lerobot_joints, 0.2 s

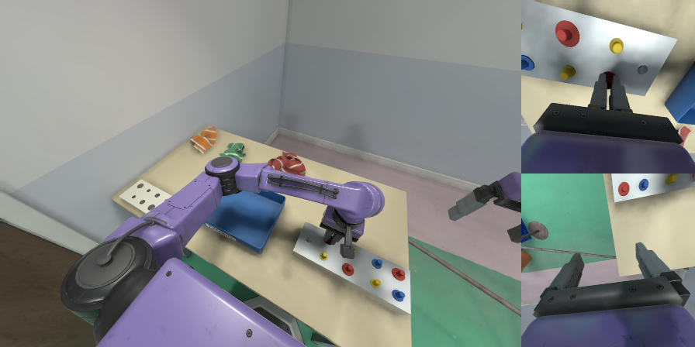R joints 152 47 34 97 -22 -101 59, 499 -311 1038, 0 0 -100, 0 100 0, 94. L joints 76 11 99 99 -60 -122 128, 406 -53 862, 0 0 -100, 0 100 0, 11. Torso joints 675. Base. Head 28 48. Camera 120 37 1389, 59 31 -74, 47 -88 0
{"right_j1.pos": 151.7, "right_j2.pos": 46.9, "right_j3.pos": 34.0, "right_j4.pos": 96.7, "right_j5.pos": -22.1, "right_j6.pos": -101.3, "right_j7.pos": 59.2, "right_grip.pos": 100, "left_j1.pos": 76.3, "left_j2.pos": 11.4, "left_j3.pos": 99.5, "left_j4.pos": 99.3, "left_j5.pos": -60.0, "left_j6.pos": -122.4, "left_j7.pos": 128.4, "left_grip.pos": 12, "t1.pos": 675.2, "forward.pos": 0.0, "left.pos": 0.0, "turn_left.pos": 0.0, "pan.pos": 28.0, "tilt.pos": 48.1}

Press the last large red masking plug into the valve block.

{"right_j1.pos": 151.7, "right_j2.pos": 47.0, "right_j3.pos": 34.0, "right_j4.pos": 96.7, "right_j5.pos": -22.0, "right_j6.pos": -101.3, "right_j7.pos": 59.2, "right_grip.pos": 100, "left_j1.pos": 76.0, "left_j2.pos": 11.4, "left_j3.pos": 99.4, "left_j4.pos": 99.2, "left_j5.pos": -60.3, "left_j6.pos": -122.1, "left_j7.pos": 128.2, "left_grip.pos": 0, "t1.pos": 675.1, "forward.pos": 0.0, "left.pos": 0.0, "turn_left.pos": 0.0, "pan.pos": 28.0, "tilt.pos": 48.1}
